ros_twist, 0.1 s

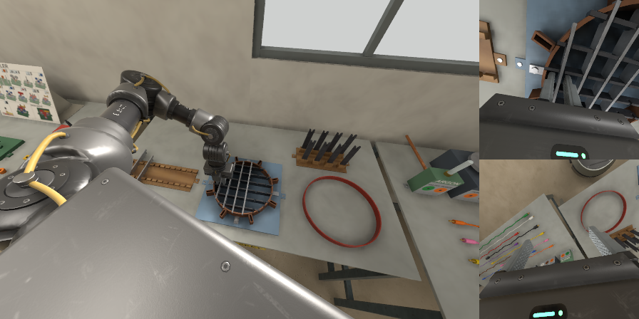R 418 -476 461, 0 0 -100, 0 100 0, 110. L 393 294 41, -1 0 -100, 33 -95 0, 18. Base. Head 30 53. Camera 114 37 693, 52 30 -80, 50 -87 0

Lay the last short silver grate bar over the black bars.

right_twist: {linear: {x: 0.000, y: 0.000, z: 0.000}, angular: {x: 0.00, y: 0.00, z: 0.00}}
right_gripper: {position: 0.110}
left_twist: {linear: {x: 0.000, y: -0.002, z: 0.071}, angular: {x: 0.00, y: 0.00, z: 0.00}}
left_gripper: {position: 0.018}
cmd_vel: {linear: {x: 0.000, y: 0.000}, angular: {z: 0.00}}
head: {pan: 0.00, tilt: 0.00}
